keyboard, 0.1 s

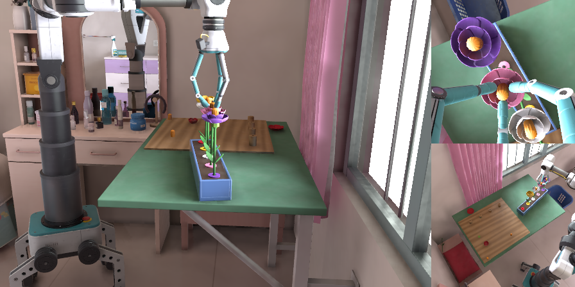R -5 221 1154, 0 100 0, -59 0 81, 22, tips 0 -18 200, 15 8 200, -15 8 200. Base. Camera 1253, 0 28 96, 100 -2 0

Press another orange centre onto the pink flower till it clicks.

> a1
